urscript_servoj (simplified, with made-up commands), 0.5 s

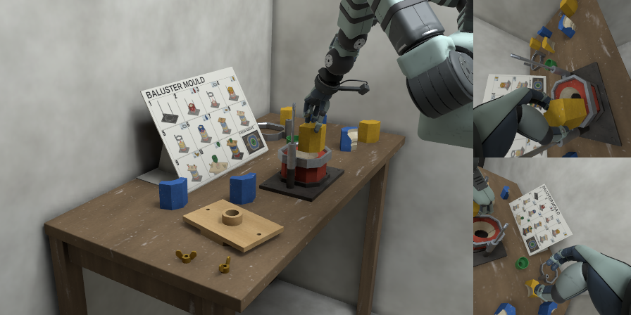R joints 155 70 53 120 69 -12 -58, 442 -297 321, 0 0 -100, 94 34 0, 38, tips 13 14 104, 20 64 105, 5 65 105, -8 34 55. L joints 144 -12 43 117 24 1 -20, 417 -27 177, 5 31 -95, -69 70 19, 32, tips 13 -16 104, 20 -61 105, 6 -62 105, -8 -37 46. Torso joints 751. Base. Camera -98 1198 598, 49 -79 -36, -85 -53 0
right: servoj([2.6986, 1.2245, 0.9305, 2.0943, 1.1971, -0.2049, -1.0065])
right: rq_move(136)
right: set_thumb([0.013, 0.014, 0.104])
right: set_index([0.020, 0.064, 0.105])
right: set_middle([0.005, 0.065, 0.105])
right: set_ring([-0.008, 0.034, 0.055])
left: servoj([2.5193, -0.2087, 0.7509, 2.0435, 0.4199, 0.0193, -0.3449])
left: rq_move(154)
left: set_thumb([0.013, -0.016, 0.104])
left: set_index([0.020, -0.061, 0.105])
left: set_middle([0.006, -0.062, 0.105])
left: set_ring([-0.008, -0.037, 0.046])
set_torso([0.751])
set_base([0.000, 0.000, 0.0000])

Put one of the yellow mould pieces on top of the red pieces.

right: servoj([2.6995, 1.2238, 0.9311, 2.0939, 1.1981, -0.2060, -1.0061])
right: rq_move(135)
right: set_thumb([0.012, 0.014, 0.104])
left: servoj([2.4315, -0.2086, 0.7517, 2.0278, 0.4576, 0.0992, -0.3609])
left: rq_move(202)
left: set_thumb([0.015, -0.037, 0.099])
left: set_index([0.019, -0.051, 0.103])
left: set_middle([0.005, -0.052, 0.102])
set_base([0.000, 0.000, 0.0001])
